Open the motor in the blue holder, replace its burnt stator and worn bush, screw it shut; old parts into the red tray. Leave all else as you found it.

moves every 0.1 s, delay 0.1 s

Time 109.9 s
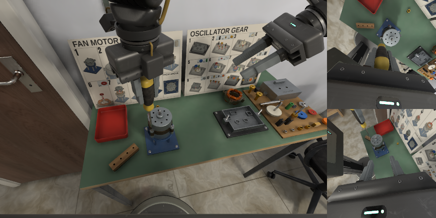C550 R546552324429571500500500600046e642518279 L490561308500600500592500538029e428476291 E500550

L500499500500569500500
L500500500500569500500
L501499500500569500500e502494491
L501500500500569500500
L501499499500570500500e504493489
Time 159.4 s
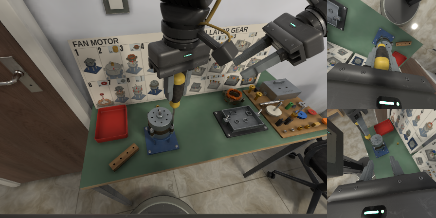C550 R546552324429571500500500600046e642519279 L507561311499600500424499435029e448472283 E500550

L499504501500429500500e494509516
L500504501499429500500e495509515
L500504501499429500500
L499504501500429500500
L499504501500429499500
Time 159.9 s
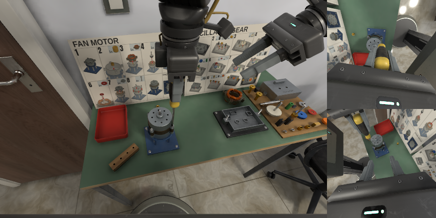C550 R546552324429571500500500600046e642519279 L507561311500600500526500403029e446475289 E500550

L499504501500429499500
L499504501500429499500e497510514
L500504501500429500500
L500504500500429500500
L500504500500429500500
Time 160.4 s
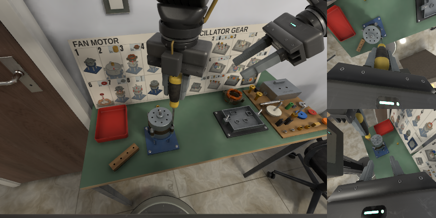C550 R546551324429571500500500600046e642519279 L507561311500600500598500482029e444480295 E500550

L499504501500430499500e498511513
L499504501500430499500
L499504500500430499500e499509510
L500504500500429500500e501504505
L500503501500429500500e501503503
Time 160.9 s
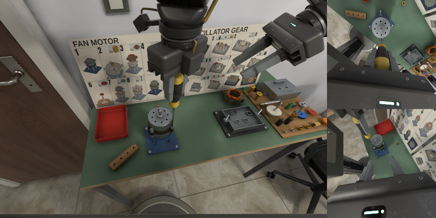C550 R546551324429571500500500600046e642518279 L506561311500600501559499581029e444483299 E500550

L500501501500429500500e501499499
L500498500500437500500
L500497501500479500500e500495495
L499496501500527500500
L499497500501559500500
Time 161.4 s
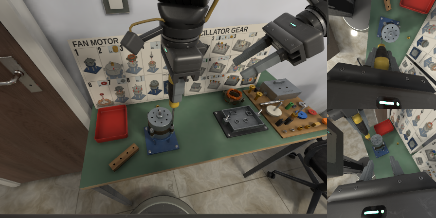C550 R546552324429571500500500600046e642518279 L507561311500600500486500599029e444482297 E500550

L500498500501567500500
L500499500500569500500
L500500501500569500500
L500500501500569500500
L500500501500569500500
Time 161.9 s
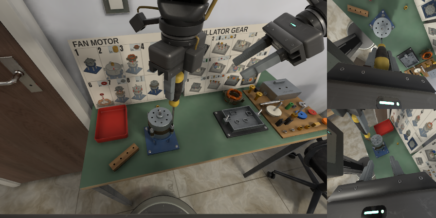C550 R546552324429571500500500600046e642519279 L506560311500600500582500558029e444478293 E500550

L501499500500569500500e503491486
L501499500500569500500
L501499500500569500500
L500500500500569500500
L500500500500569499500e504491485
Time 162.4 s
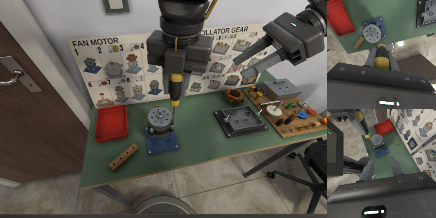C550 R546551324429571500500500600046e642518279 L507560311500600500588500452029e446474287 E500550

L500500499500569499500
L500499499500569500500
L501499499500569500500
L501500499500569500500
L500500499500569500500
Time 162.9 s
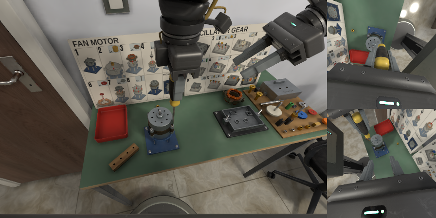C550 R546551324429571500500500600046e642518279 L507560311500600500494500400029e448470280 E500550

L499500499500569500500e503496493
L499500499500569500500e501499498
L499503499500569500500e500502504
L499507500500565500500
L499506500500544500500
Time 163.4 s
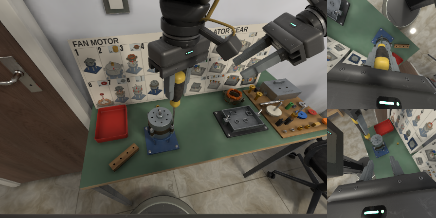C550 R546551324429571500500500600046e642518279 L507561311500600500408500462029e449470279 E500550

L500505499500521500500
hold
hold
hold
L500504501499475500500
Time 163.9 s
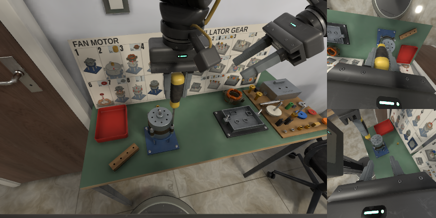C550 R546552324429571500500500600046e642519279 L507561311500600500401500490029e450469278 E500550

L500504501499450500500
L500504501499432500500
L499504501500430499500
L499504501500430499500e493508516
L499504501500429499500
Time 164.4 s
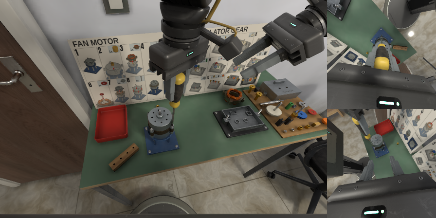C550 R546551324429571500500500600046e642518279 L507561311500600500441500419029e447472284 E500550

L500504501500429500500
L500504501500429500500
L500504501499429500500
L499504501500429499500
L499504501500429499500e495510515
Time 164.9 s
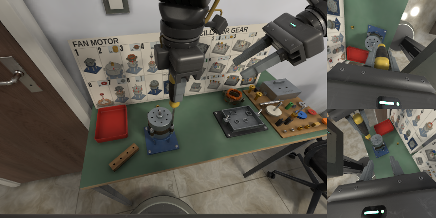C550 R546552324429571500500500600046e642519279 L507561311500600500547500412029e445477291 E500550

L499504501500430499500e496510513
L500504501500430500500e498510513
L500504501500430500500e498511514
L500504501500429500500e498511514
L499504500500429499500
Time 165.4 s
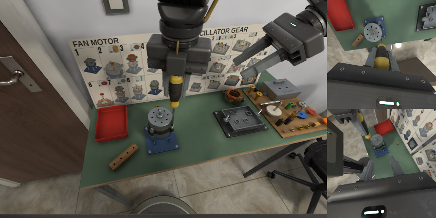C550 R546552324429571500500500600046e642519279 L507561311500600500600500505029e444481296 E500550

L499504500500430500500
L499504500500430500500e500507508
L500504500500430500500e501503503
L500504500500429500500e501502502
L500504500500429500500e501502501
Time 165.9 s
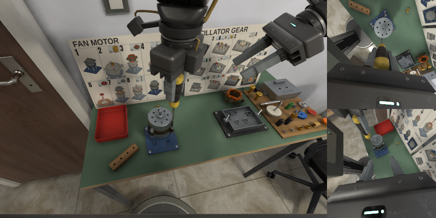C550 R546552324429571500500500600046e642519279 L506561311500600501540500592029e444483299 E500550

L500504501500429500500e501504504
L500504501500429500500e501502502
L500504501500433500500e501502503
L500504501500454500500e501502502
hold
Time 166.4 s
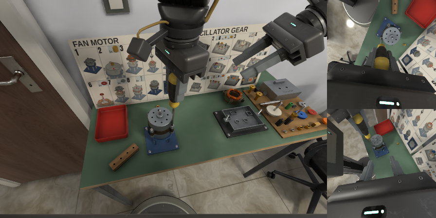C550 R546551324429571500500500600046e642519279 L507561311500600500437500578029e444483299 E500550

hold
hold
L500489500500502500500
L500475501500508500500
L500463501501525498500
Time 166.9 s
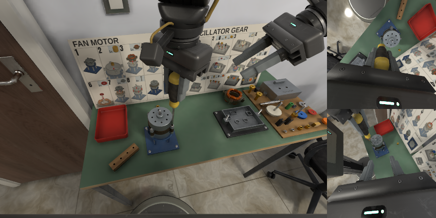C550 R546551324429571500500500600046e642518279 L507559311500600500431500573029e444481297 E500550

L500464502501542495500e489479476
L499477506504552490500
L498491510505554485500
L498504513508552482500
R497500502 L498506514511552480500
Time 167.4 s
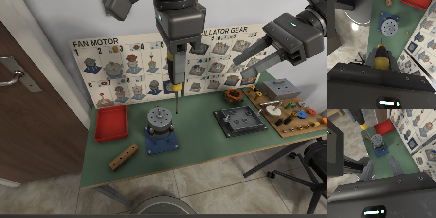C550 R546552324429571500500500600046e642519279 L506548314514599501495500600029e431478294 E500550

R485495500 L499506513515551480500e449520515
R471489499 L499505511518550479500e450522513
R455484499 L498505511521548480500e453523511
R446481500 L497505512524547480500e455527511
R441480501 L497505513527545480500e457529510
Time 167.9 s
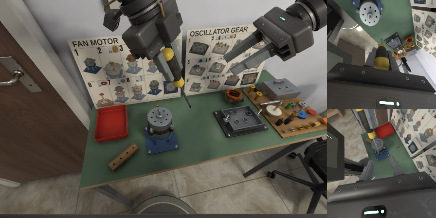C550 R534547325429571500500500600046e633512287 L506551319547588502564465569029e409489300 E500550

R442481500 L498505513529542480500e460531510
R448488499 L499504510528535483500e466528508
R455499499 L499503507523526486500e475523506
R463512500 L499501504515515492500
R470520500
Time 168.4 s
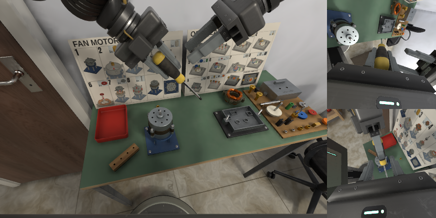C550 R510542324430571500500500600046e617504299 L506553324570571502571430504029e395500303 E500550

R475524500
R480522500 L501500500500501500500
R487514500
R494506499500500500460
R499500499500500500460
